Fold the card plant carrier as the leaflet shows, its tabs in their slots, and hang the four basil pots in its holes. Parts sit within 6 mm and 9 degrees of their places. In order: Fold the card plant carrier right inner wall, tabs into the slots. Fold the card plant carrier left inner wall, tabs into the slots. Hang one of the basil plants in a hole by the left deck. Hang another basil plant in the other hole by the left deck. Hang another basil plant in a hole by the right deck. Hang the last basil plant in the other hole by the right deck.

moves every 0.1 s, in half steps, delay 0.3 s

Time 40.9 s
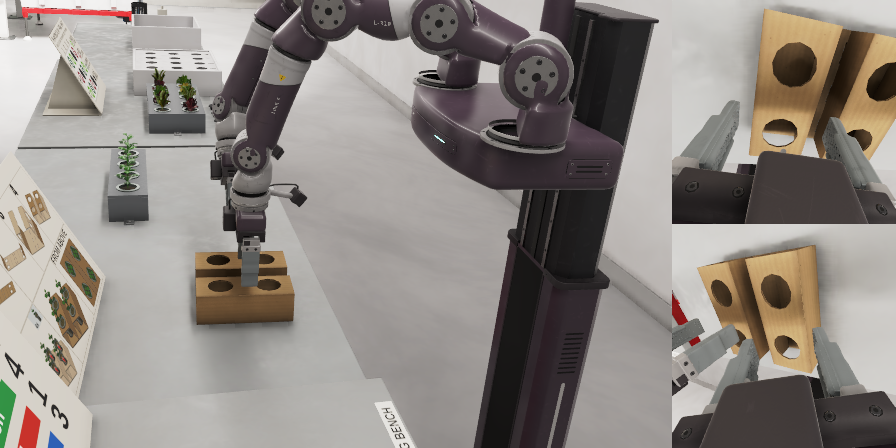C523 R454645583510586451483550585057e483534613 L464651546497600506481494598087e498531536

R456478561539500508500 L586490426
R454476561539500508500 L590490423497500497500
R459478556535502508500 L590492425
R474486534522502505500 L589492428498500499500
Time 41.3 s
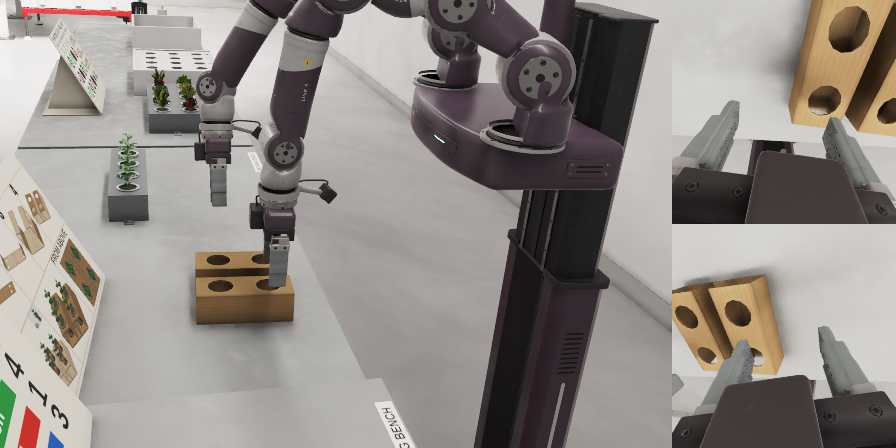C523 R442640597505597477481524595068e482529612 L479644532498600506481493598087e501521527

R491494513 L589492428
L589492428498500499500
R502496501502500501500 L589492428
L587492428495500497500
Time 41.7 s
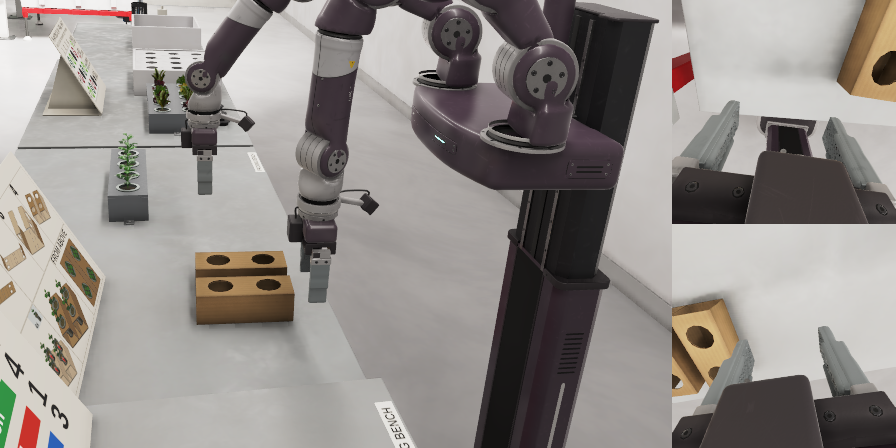C523 R435636607501600497481503598068e482528611 L494642519498600506481494598087e512517515

R502498500 L585492429
L585492429
L587492430
L587492430
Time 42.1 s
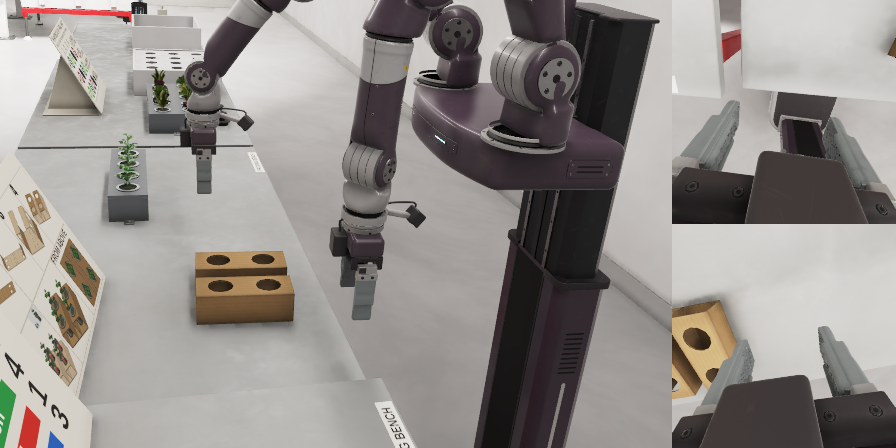C523 R434636608500600500481500598068e482528611 L513640501498600504481495598087e527515504

L587492430496500499500
L585492429
L583492431
L585492431497500497500
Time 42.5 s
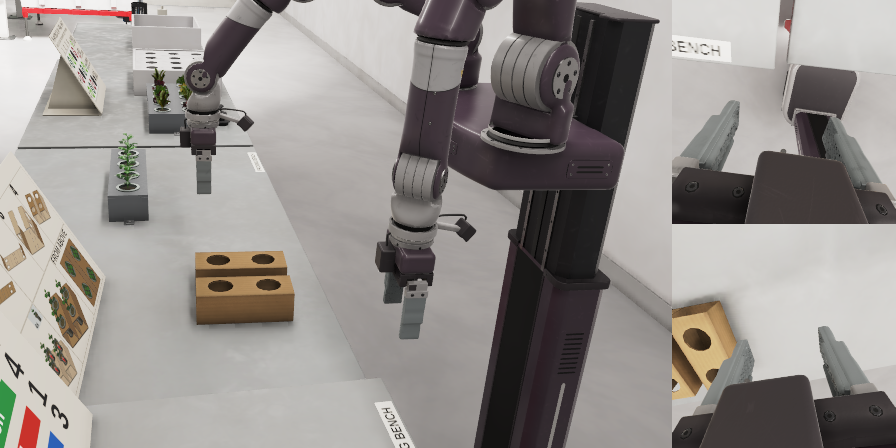C523 R434636608500600500481500598068e482528611 L530638486498600504481496598087e541513493

L585492431
L585494429495498497500
L579496436
L552496462
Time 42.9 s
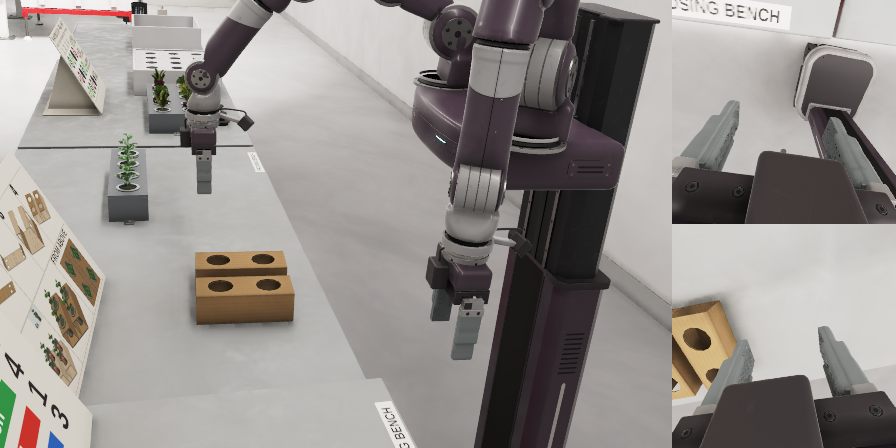C523 R434636608500600500481500598068e482528611 L547636471498600502482497598087e555511484

L524498488
hold
hold
B501499500
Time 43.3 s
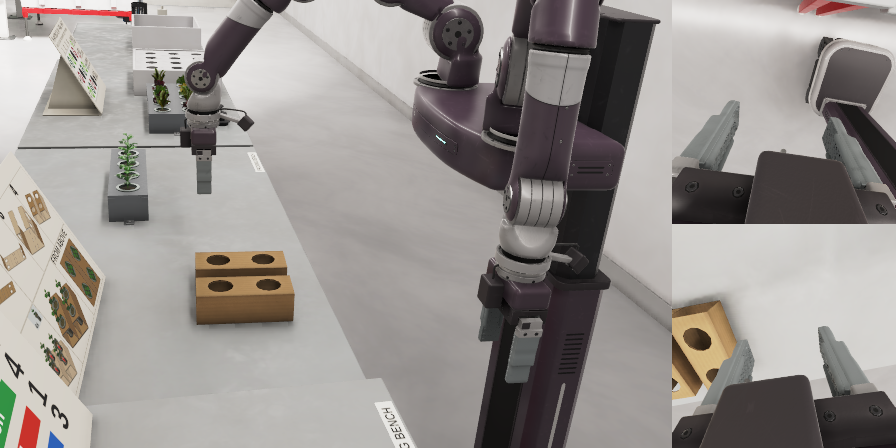C523 R434636607500600500482500598068e482528611 L561635459498600501481499598087e565510475

R502498501 B504494500
B511485500
B519475500
B526466500
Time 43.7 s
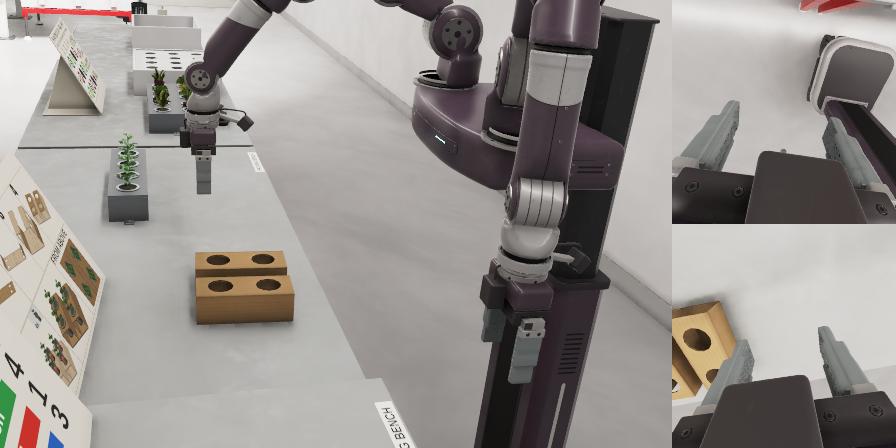C523 R434636608500600500481500598068e481528611 L562635459500600500481500598087e565510475

B532458500
B536452500
B538449500
B540446500
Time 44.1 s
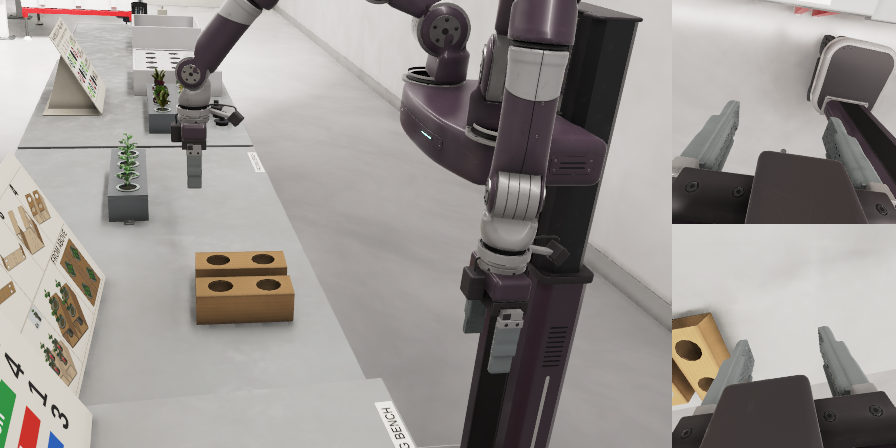C523 R426635615500600500481500598068e473528619 L554635466499600500481499598087e556510483

B539447500
B538450500
B534455500
B530460500
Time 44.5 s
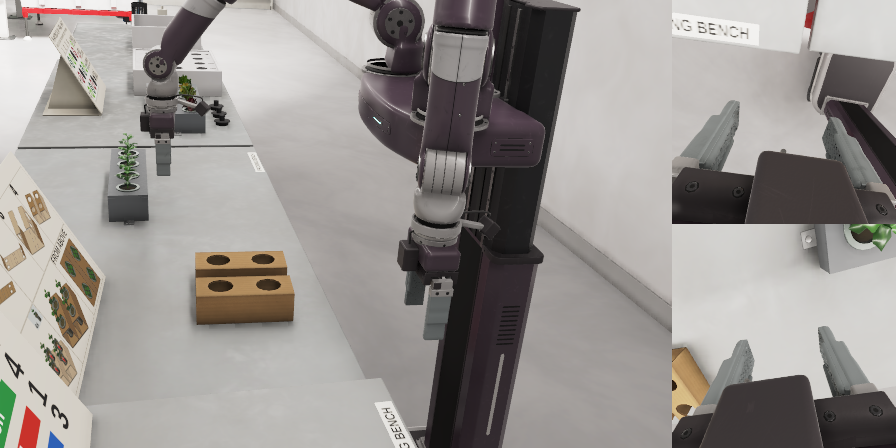C523 R406636633500600500482500598068e453528636 L534635484500600500481500598087e537510500

B524468500
B517478500
B509488500
hold
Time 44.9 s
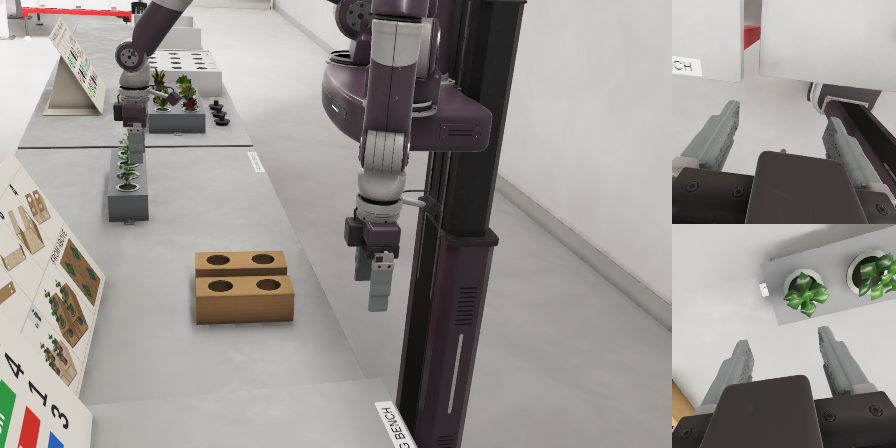C523 R389636648500600500481500598068e436528652 L517635499500600500481500598087e519510517

hold
hold
hold
hold
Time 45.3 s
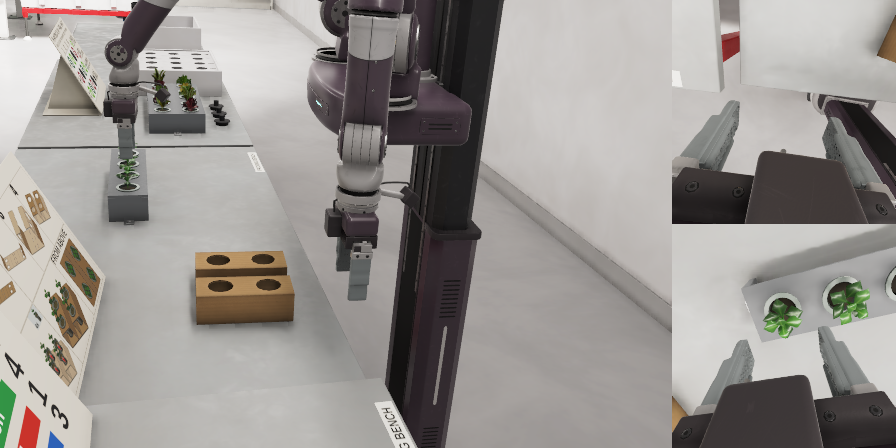C523 R382636655500600500481501598068e430527657 L510634506500600500481500598087e514510522

hold
hold
hold
hold
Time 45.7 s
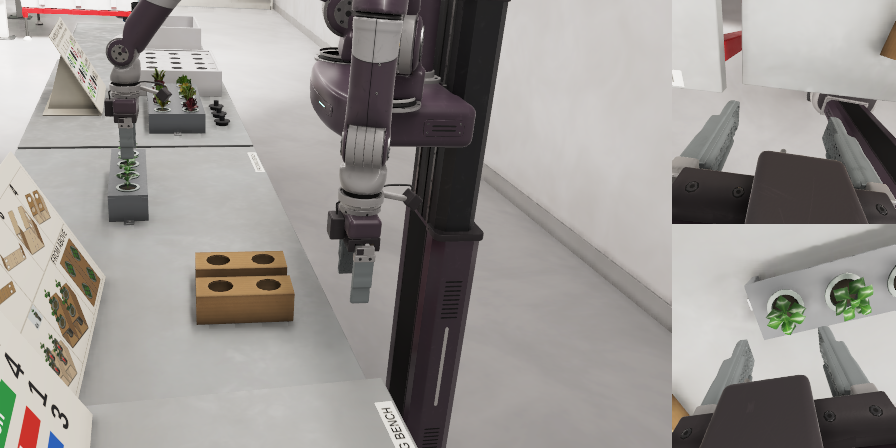C523 R383636654500600500481500598068e430528657 L510635505500600500481500598087e514510522

hold
R500508502500512500500
R499516502500524500500
R499520502500530500500
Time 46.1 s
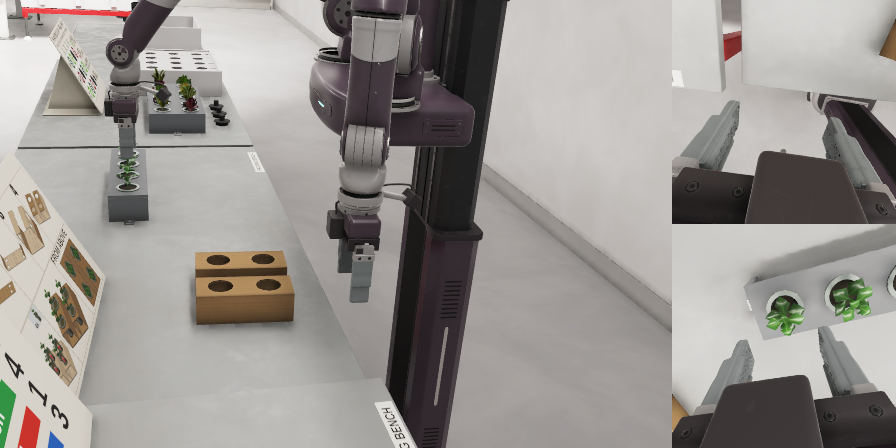C523 R383636654500600500481500598068e430528657 L510635505500600500481500598087e514510522

R499520502500530500500
R500520502500530502500
R499518502500530502500
R500518502500528500500
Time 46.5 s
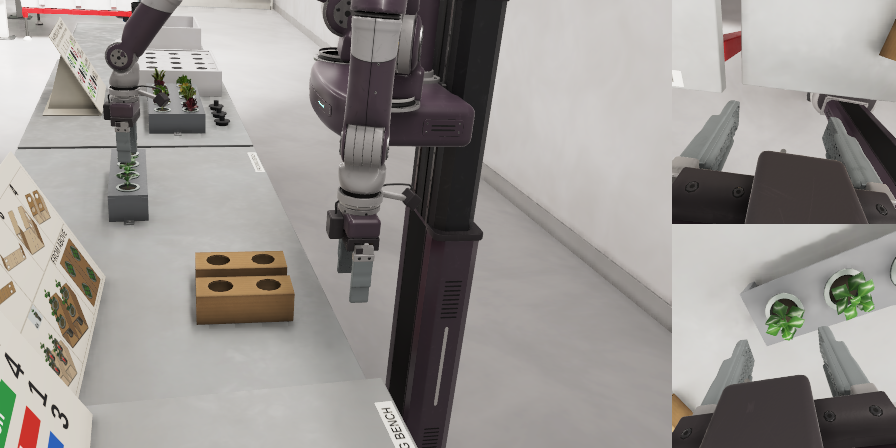C523 R382638654500600500492500600068e429531657 L510635505500600500481500598087e514510522

R499522502500526500500
R500534502500518500500
R502544501
R502548501
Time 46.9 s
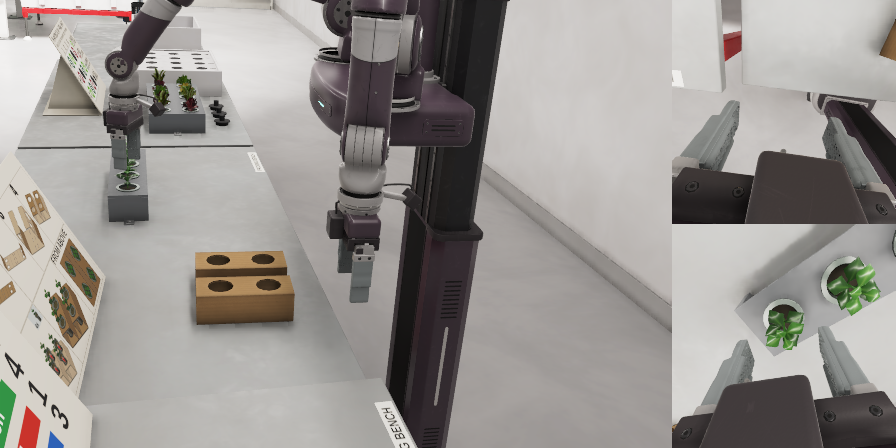C523 R382643655500600500514500599068e428535657 L510635505500600500481500598087e514510522

R500542502
R500530502
R502518501
R502512501
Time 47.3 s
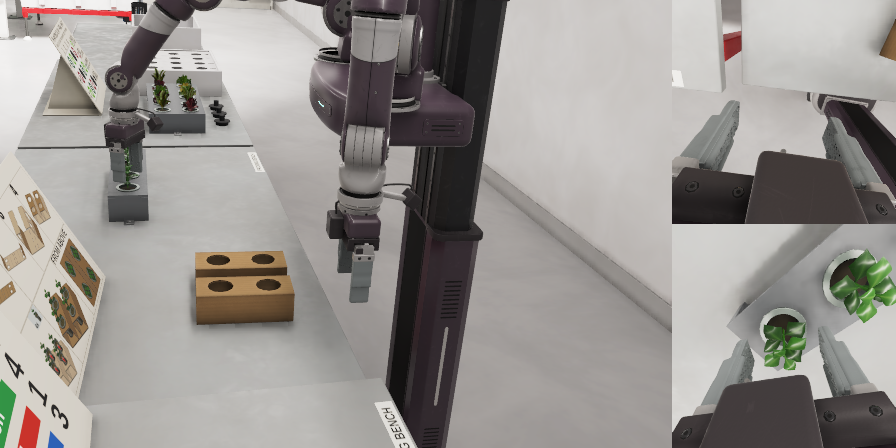C523 R382652655501600500525500597068e427542657 L510635505500600500481500598087e514510522

R500508502
R500508502
R502506501
R502504501
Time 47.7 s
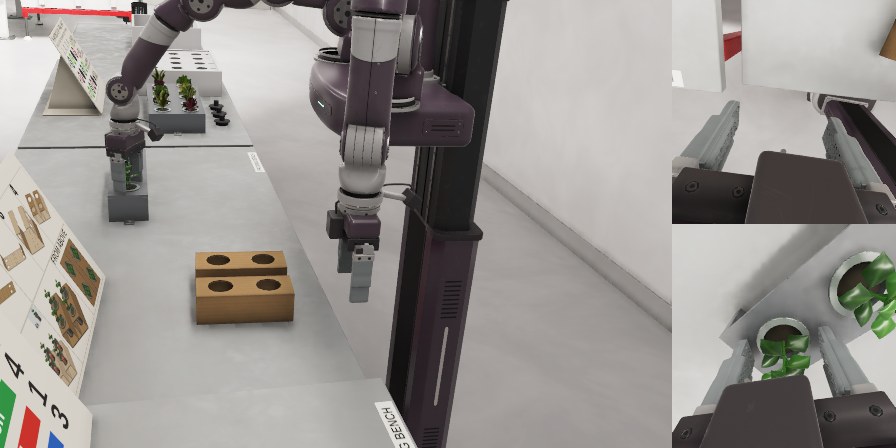C523 R382657655501600500525500597068e427547657 L510635505500600500481500598087e514510522

hold
R502504501500500500500
hold
hold
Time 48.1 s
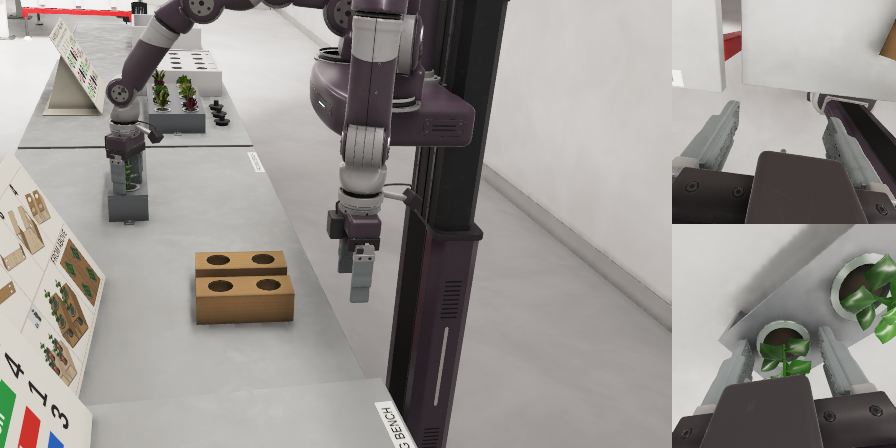C523 R381658655500600500525500597067e427548657 L511635505500600500481500598087e514510522

R502502501
R502500501
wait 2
R502498501500500500497
hold
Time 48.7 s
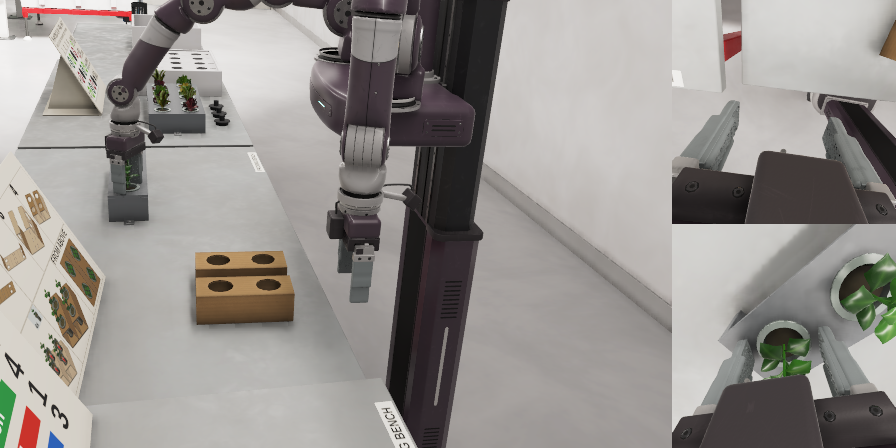C523 R381658655500600500525500597067e427548657 L510635505500600500481500598087e514510522

R502498501500500500497
hold
R502500501500500500497
hold
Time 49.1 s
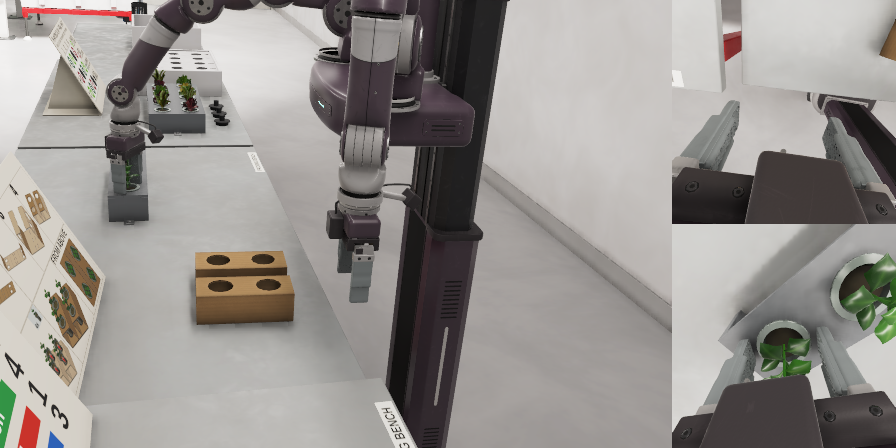C523 R381658655500600500524500597061e427548657 L510635505500600500481500598087e514510522

R502498501500500500497
hold
R502498501500500500497
hold
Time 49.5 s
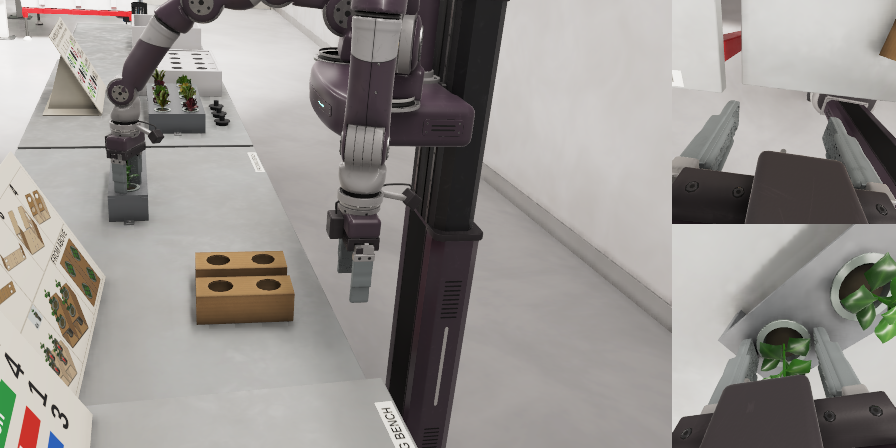C523 R381658655500600500524500597055e427548657 L510635505500600500481500598087e514510522

R500496500500500500497
R500486500
R502468501
R502438501
R504414499
R514414482
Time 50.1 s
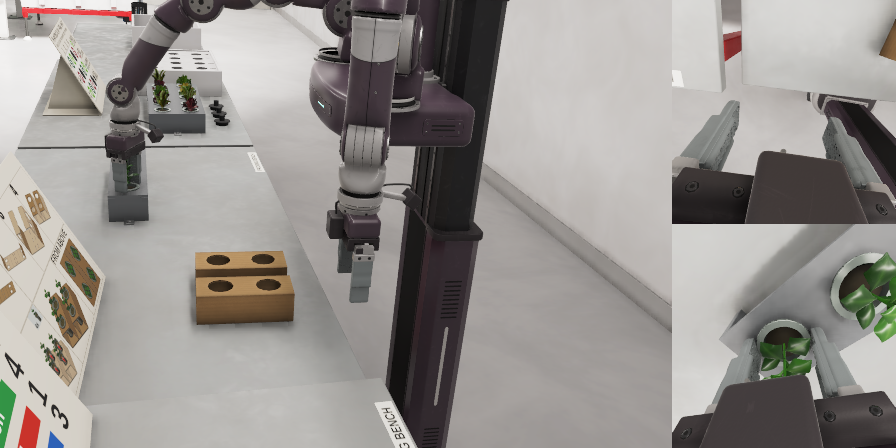C523 R381657655500600500524500597054e427547657 L510635505500600500481500598087e514510522

R529428460
R543458435500498498500
R555484416
R559500408500498500500
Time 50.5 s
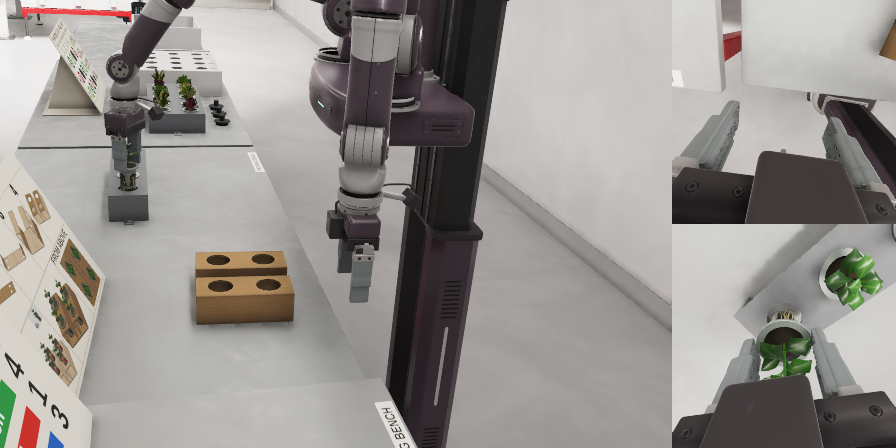C523 R382644654499600500525500597054e429533657 L510635505500600500481500598087e514510522

R561502408500496500500
R562500410
R562500410
R563502407500498498500
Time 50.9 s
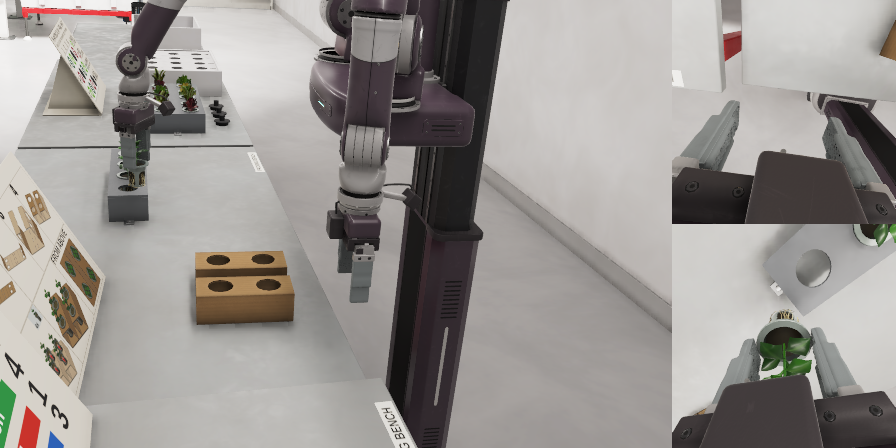C523 R392637637499600500523500597054e434525646 L510635505500600500481500598087e514510522

R561500408
R561500408498496499500
R562502410
R562502410498498500500
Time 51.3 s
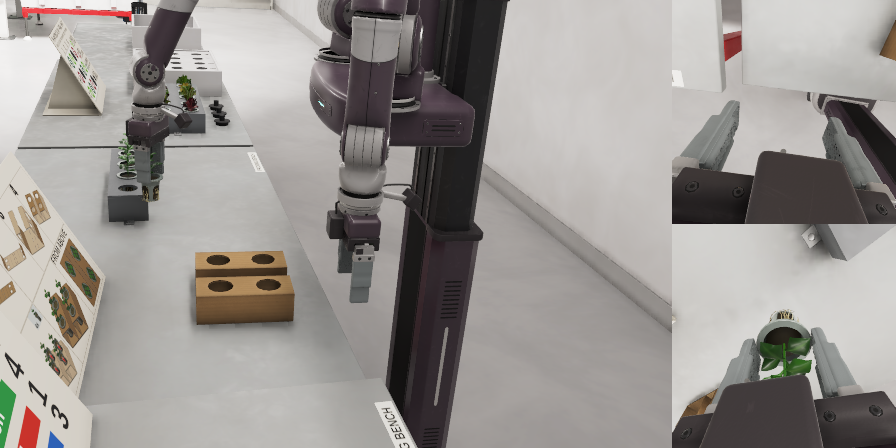C523 R405638618499600501522499598054e440522633 L510635505500600500481500598087e514510522

R561502408500498500500
R559500408
R561502408498496499500
R561500408
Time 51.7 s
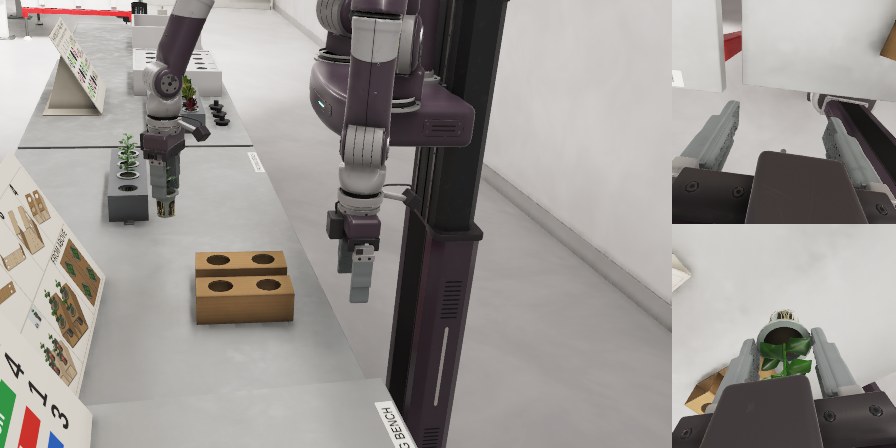C523 R417638599500600500520500598054e447522621 L510635505500600500481500598087e514510522

R562500410
R559500408498498500500
R559502408498496500500
R559506408
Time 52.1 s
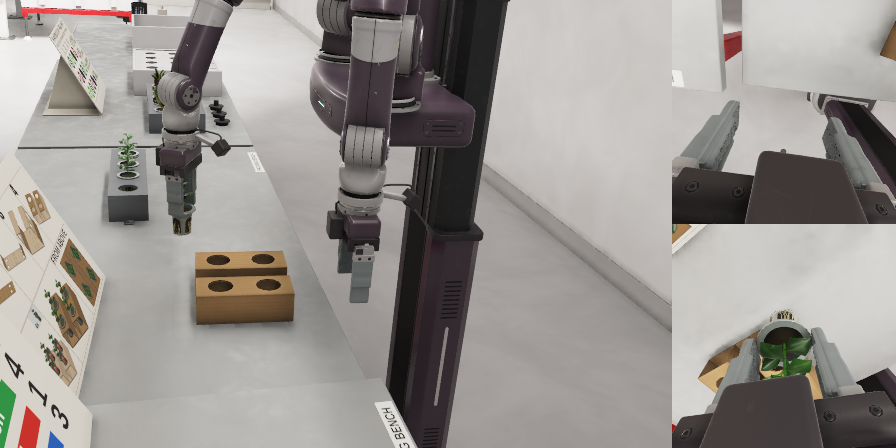C523 R429639580500600501518499598054e456524609 L510635505500600500481500598087e514510522

R559508408
R562514410
R557518417
R536514447
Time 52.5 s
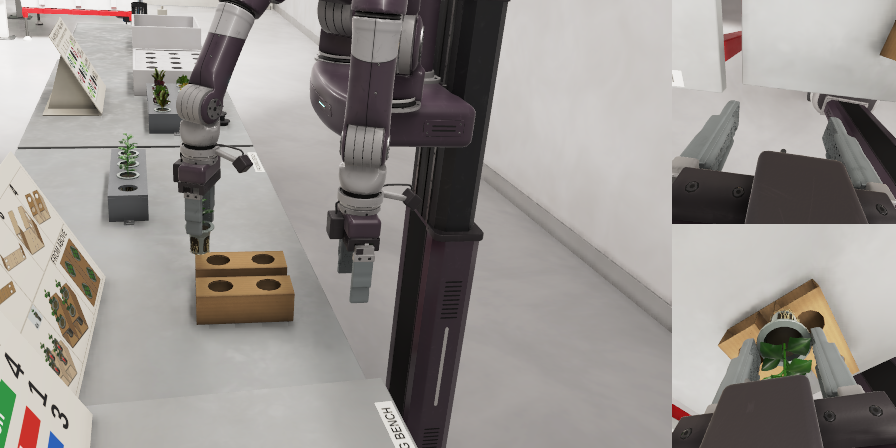C523 R442640560500600501516499599054e465529599 L510635505500600500481500598087e513510522

hold
hold
hold
R502498501
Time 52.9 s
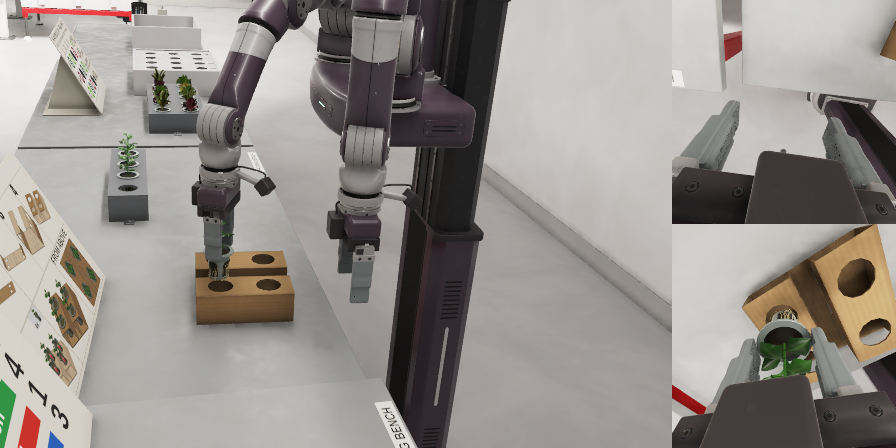C523 R452643545500600501516499599054e473539591 L511635505500600500481500598087e514510522

R502502501
R504524501
R505548503500498498500
R505558503
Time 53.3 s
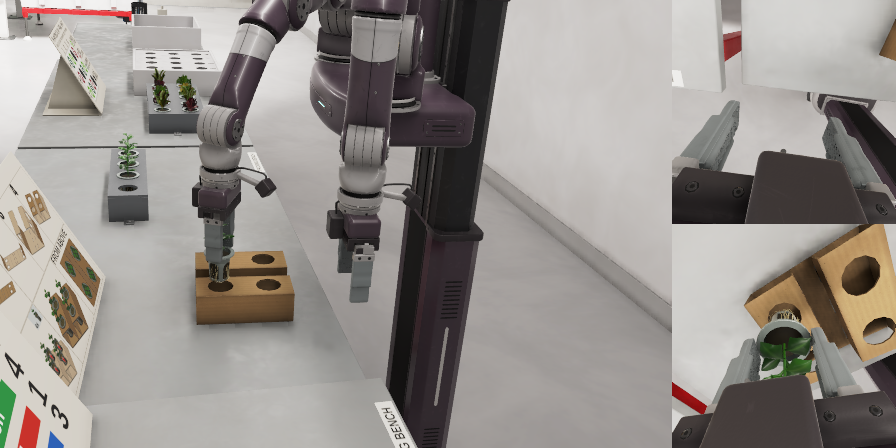C523 R452643544500600500516500599054e473539591 L510635506500600500481500598087e514510522

R502554501
R500544502
R501532504
R500518502
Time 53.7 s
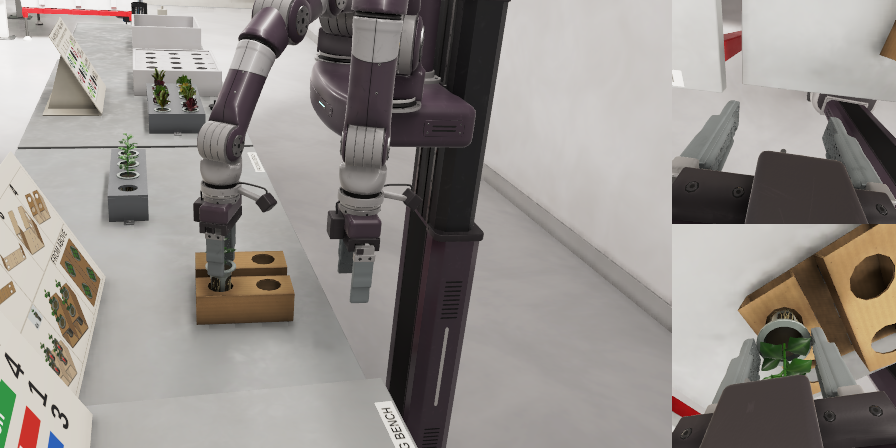C523 R453650544501600500516500599054e473546591 L511635505500600500481500598087e514510522

R502510501
hold
R500500502500500502514
hold
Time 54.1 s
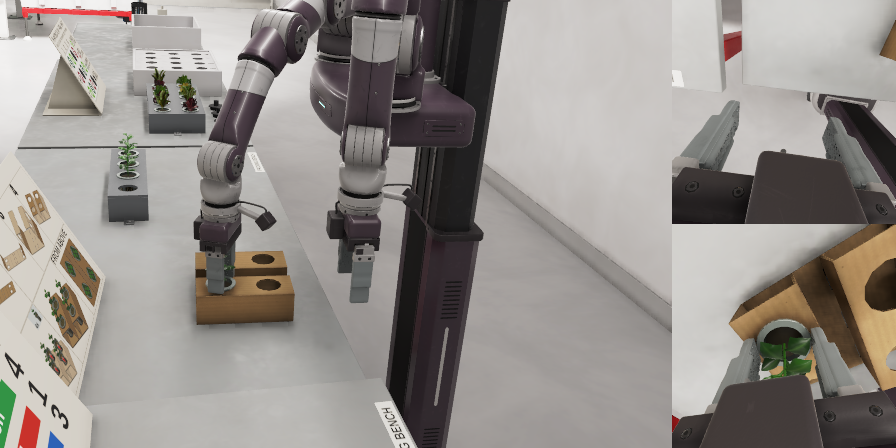C523 R453659544501600500515500599054e473554590 L510635505500600500481500598087e514510522

hold
hold
R500490502
R500456502
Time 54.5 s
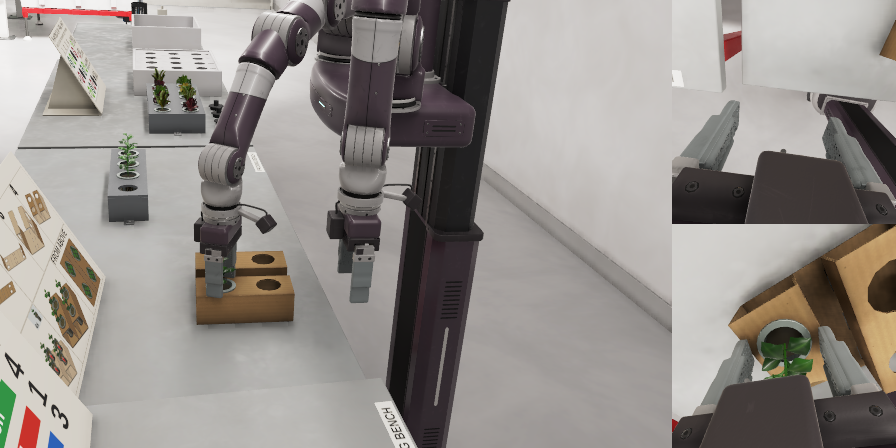C523 R453660544500600500515500599068e473554590 L510635505500600500481500598087e514510522

R501420504
R498400509
R493404520
R474436550500496498500
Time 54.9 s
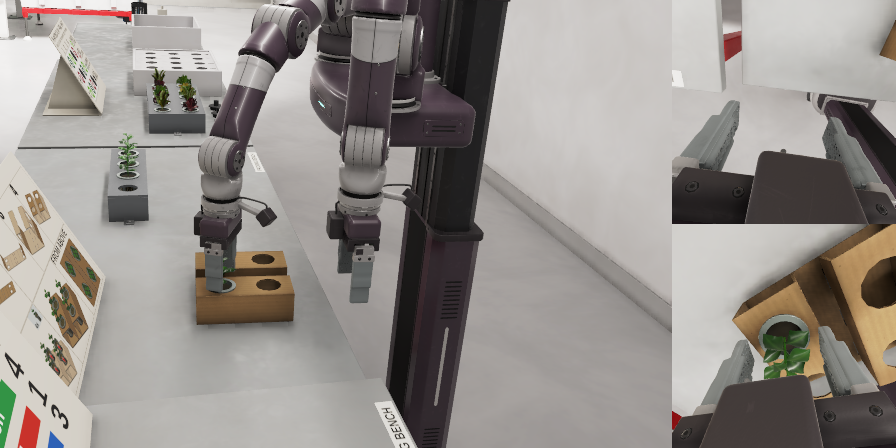C523 R453656544500600500515500599068e473551590 L510635505500600500481500598087e514510522

R456470579500494498500
R446490596502492500500
R445496599502492500500
R443500599502492500500
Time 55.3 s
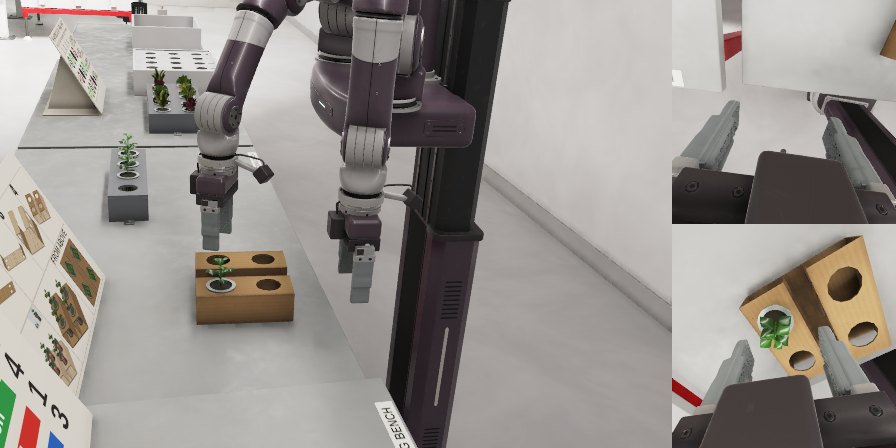C523 R449638550500600499514501599068e471533594 L511635505499600500481500598087e513510522

R443500599502492500500
R445500601502492500500
R445500601502492501500
R445500599502492501500
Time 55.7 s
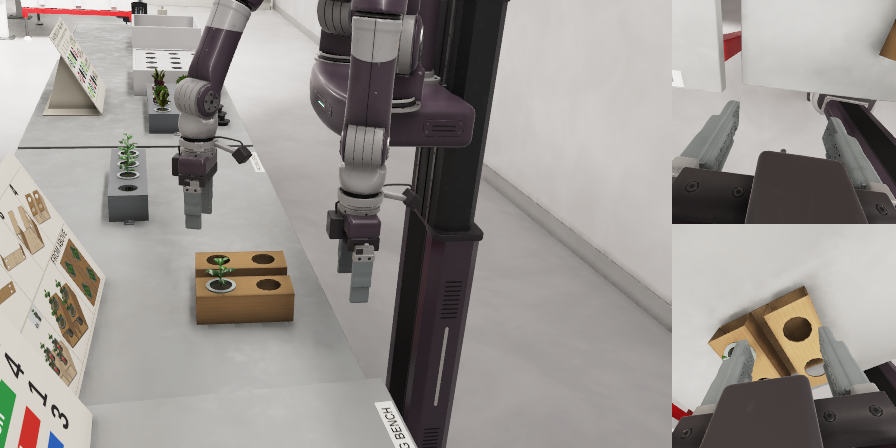C523 R437638570501600499508501600068e463525603 L510635505500600500481500598087e514510522

R443500599502490500500
R443500599500490500500
R443500601500492502500
R445500601502492501500
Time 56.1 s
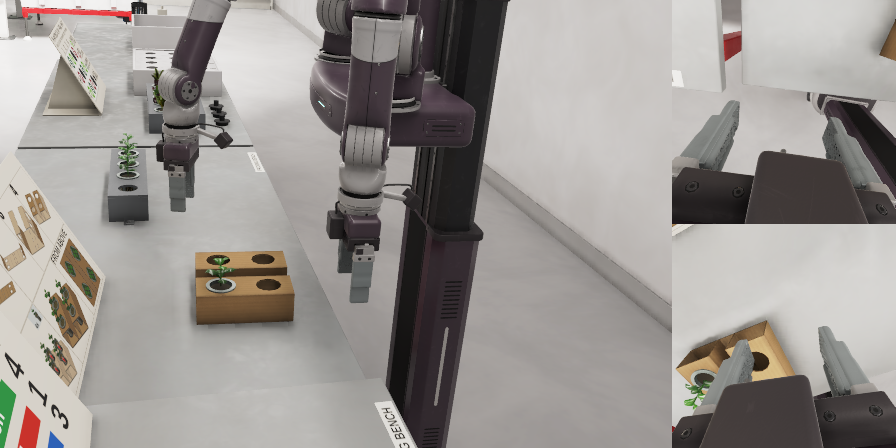C523 R427638588500600499503501600068e453522614 L510635505500600500481500598087e514510522

R445500599502492501500
R443500599500492500500
R445500599500492500500
R445500599502492501500
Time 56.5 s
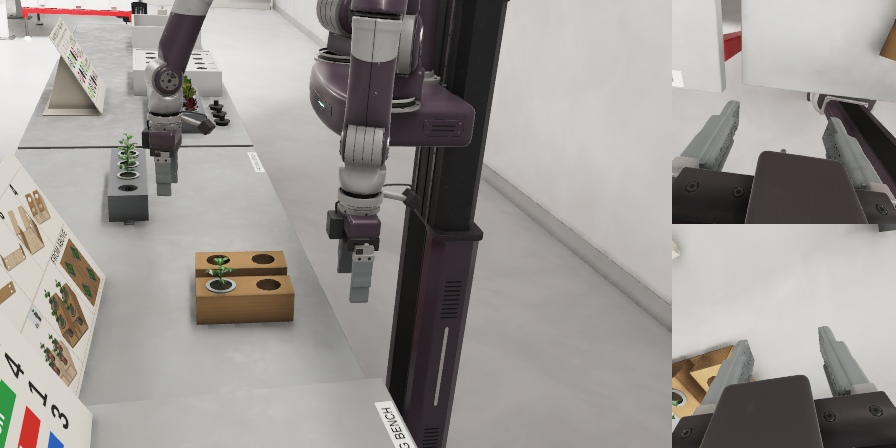C523 R415638607501600499496501600068e445521626 L510635505500600500481500598087e514510522

R445500599502492501500
R443500599502492501500
R443500601500492502500
R445500601500492502500
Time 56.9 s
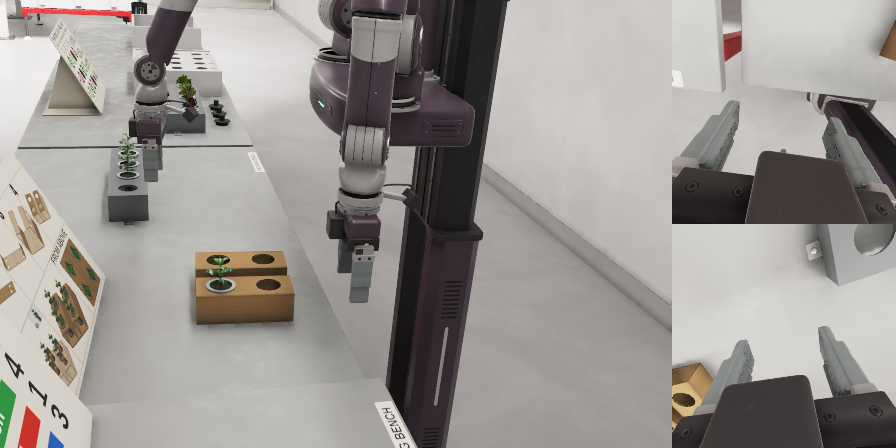C523 R402639630501600499490501599068e438522640 L510635505500600500481500598087e514510522

R445500601500492500500
R445502599502492500500
R443506599502494501500
R444512597502496501500
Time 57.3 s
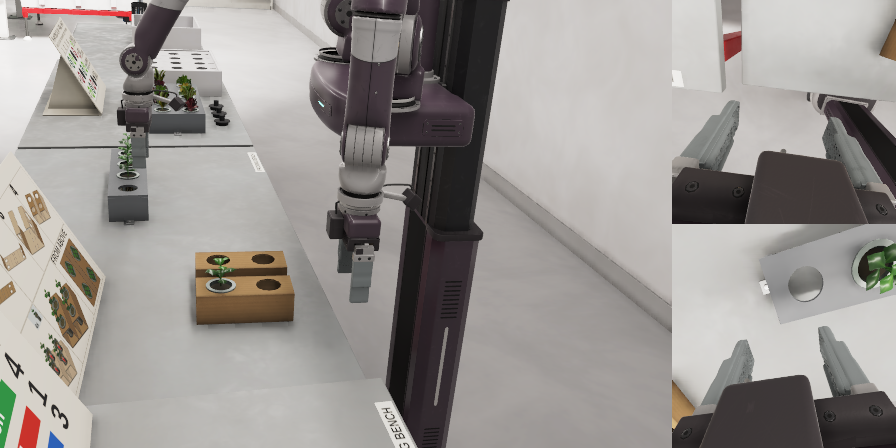C523 R391639647500600499484501599068e432526653 L510635505500600500481500598087e514510522

R449514590
R468510560
R488504526500500502500
hold
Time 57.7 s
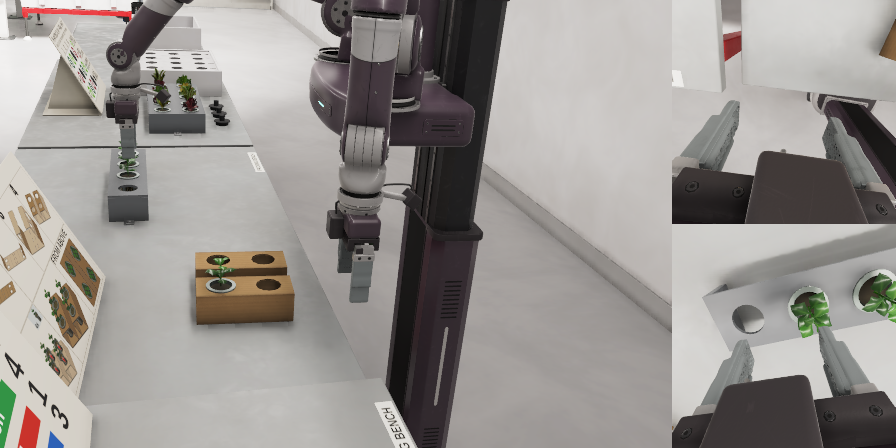C523 R380640667501600499480501598068e428534665 L510635505500600500481500598087e514510522

hold
hold
hold
R505534503
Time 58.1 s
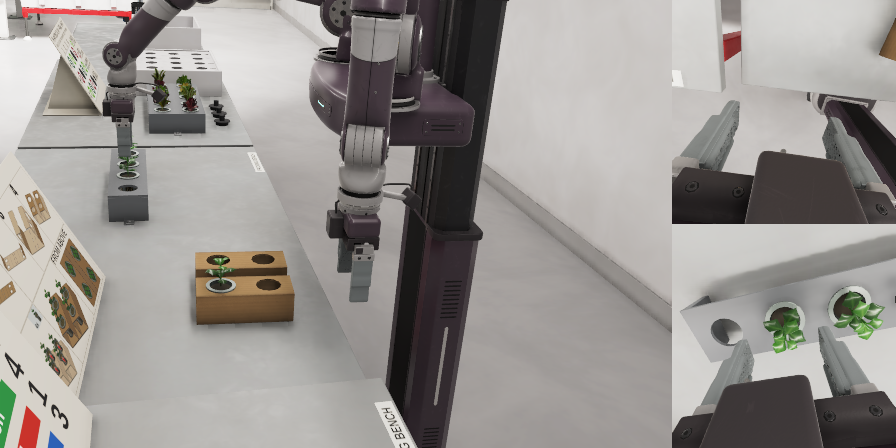C523 R375642675501600499480501598068e427539670 L510635506500600500481500598087e514510522

R507564504500500502500
R507570502
R502552501
R502536501
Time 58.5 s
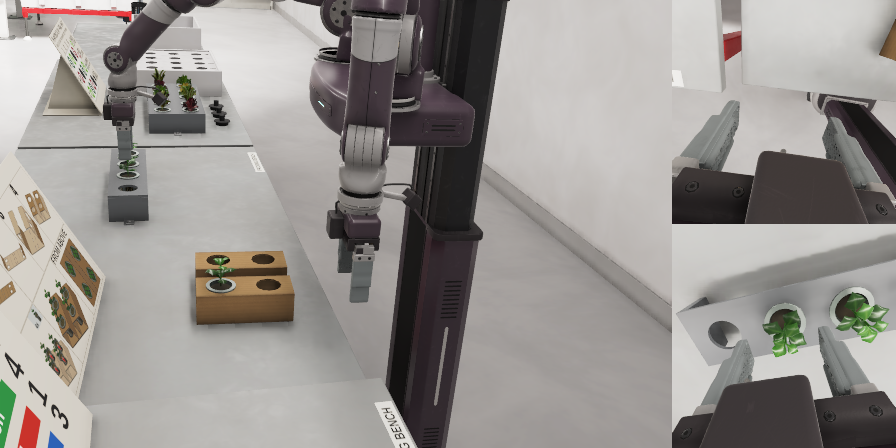C523 R376646675501600500480500598068e427541670 L510635505500600500481500598087e514510522

R502520501
R502512500
R502508500
R502504501
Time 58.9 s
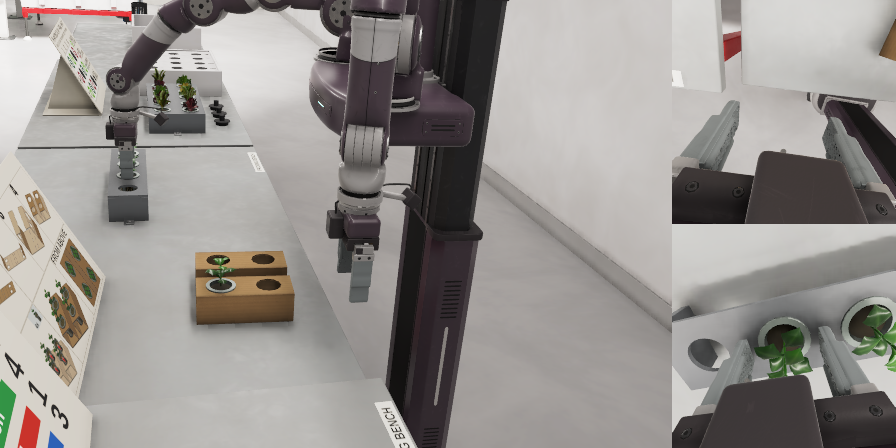C523 R376657675500600500480500598068e426551670 L510635506500600500481500598087e514510522

hold
R502502501
hold
hold
hold
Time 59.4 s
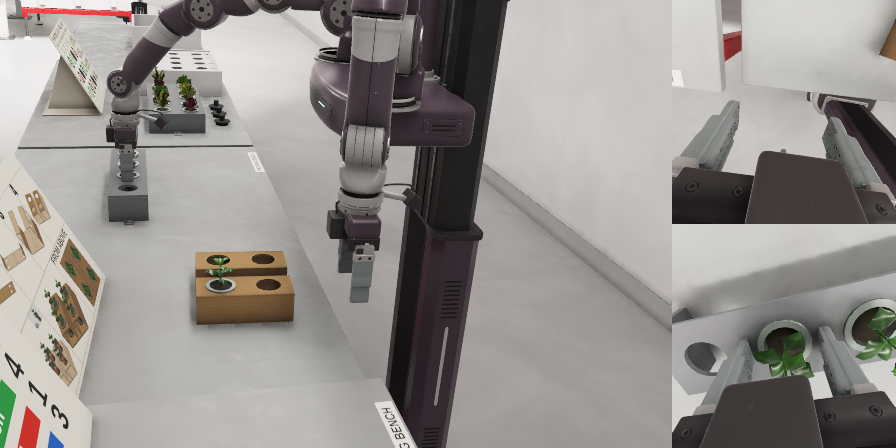C523 R376658675500600500480500598068e427553670 L510635505500600500481500598087e514510522

R502500501
hold
R502498501
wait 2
R502498500500500500497
hold
R502498500500500500497
hold
R500500502500500500497
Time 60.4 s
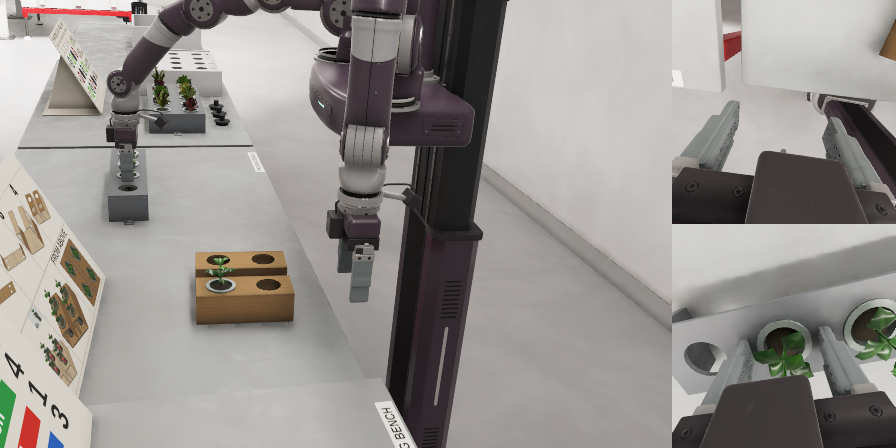C523 R376658675500600500480500598065e427553670 L510635506500600500481500598087e514510522

hold
R502498501500500500497
hold
R500498502500500500497
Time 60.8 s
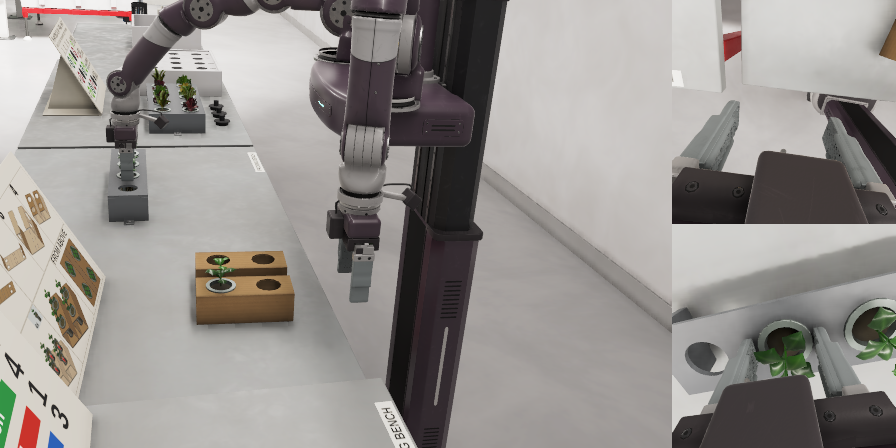C523 R376658675500600500480500598059e426553670 L510635506500600500481500598087e514510522

hold
R502496500500500500497
R502486500
R502468500
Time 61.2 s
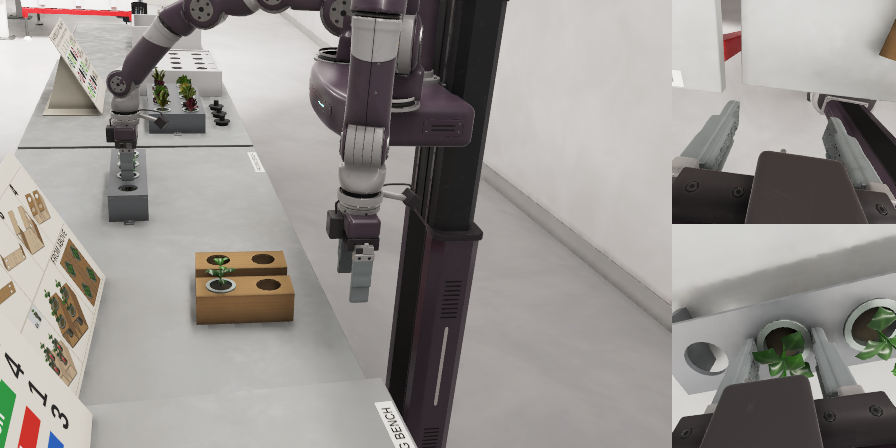C523 R376658675500600500480500598054e426553670 L510635506500600500481500598087e514510522

R502438501
R503412497
R517410479
R537428458
